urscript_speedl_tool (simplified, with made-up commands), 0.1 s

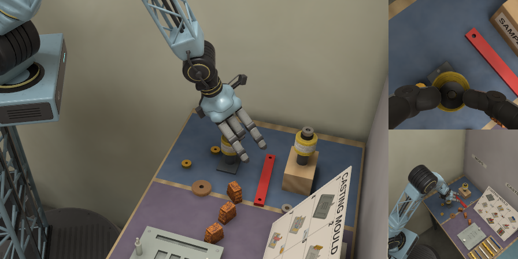R 99 865 1027, 34 93 14, 49 -5 -87, 25, tips 0 -26 158, 30 107 170, 0 21 161, -30 107 170. Camera 1842, -1 64 77, 100 1 0

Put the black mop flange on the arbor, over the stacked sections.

speedl(in_tool([-0.017, -0.002, 0.041, 0.00, 0.00, 0.00]), a=5)
rq_move(239)
set_thumb([0.000, 0.000, 0.000])
set_index([0.000, 0.000, 0.000])
set_middle([0.000, 0.000, 0.000])
set_ring([0.000, 0.000, 0.000])
